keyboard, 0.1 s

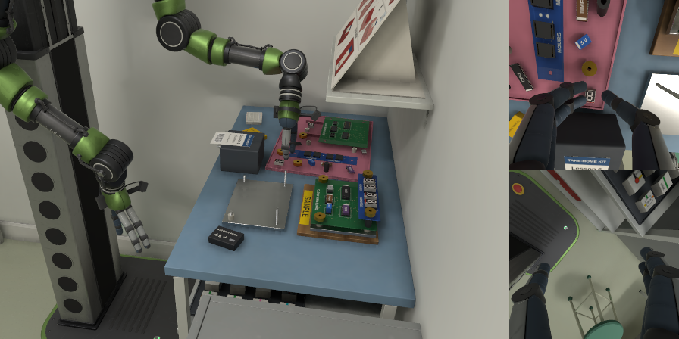R -307 781 973, 23 96 -17, 60 -28 -75, 126, tips 0 -75 146, 12 74 147, -12 74 147. L 103 647 1200, 1 100 1, -20 1 -98, 21, tips 0 20 145, 12 -19 147, -12 -18 146. Base. Camera 1503, 1 51 86, 100 -2 0

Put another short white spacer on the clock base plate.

L> d13 f1 w23 q4 x1
